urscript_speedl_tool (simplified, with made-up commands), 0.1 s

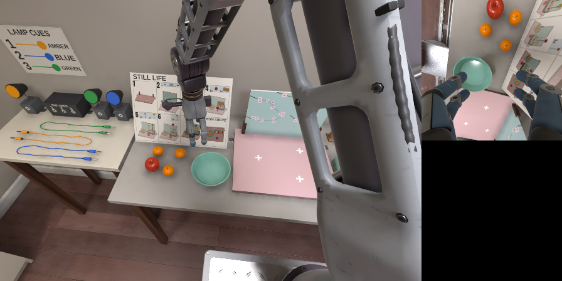R -51 495 459, 0 100 1, -21 -1 98, 87, tips 18 -51 147, 18 51 147, -18 51 147, -18 -51 146. Base. Camera 704, 0 77 64, 100 0 0

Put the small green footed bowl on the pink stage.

speedl(in_tool([-0.069, -0.161, 0.159, 0.08, 0.03, -0.33]), a=5)
rq_move(37)
set_thumb([0.000, -0.034, 0.000])
set_index([0.000, 0.036, 0.001])
set_middle([0.000, 0.036, 0.001])
set_ring([0.000, -0.036, 0.001])
set_base([0.000, 0.000, 0.00])
